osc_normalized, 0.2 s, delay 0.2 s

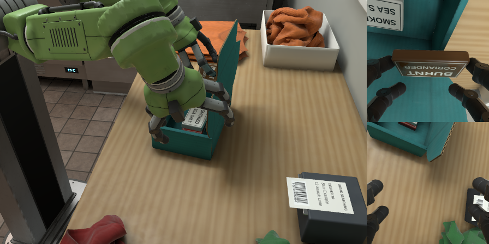R 583 -238 211, 17 46 -87, 90 28 32, 105, tips 18 -60 147, 18 61 146, -18 60 147, -18 -60 147. L 534 85 133, 55 9 -83, -14 99 1, 81, tips 18 51 146, 18 -46 147, -18 -36 146, -18 35 146. Base. Camera 709 -727 613, -22 75 -63, 96 28 0

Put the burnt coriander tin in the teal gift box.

[0.000, -0.003, -0.001, 0.000, 0.000, 0.000, -0.67, 0.000, 0.000, 0.000, 0.000, 0.000, 0.000, 0.000, 0.000, 0.000, 0.000, 0.000, 0.000, -0.001, -0.181, -0.013, -0.004, 0.010, -0.093, -0.04, 0.000, 0.000, 0.000, 0.000, 0.002, 0.000, 0.000, 0.008, 0.000, 0.000, -0.007, 0.000, 0.000, 0.000, 0.000]
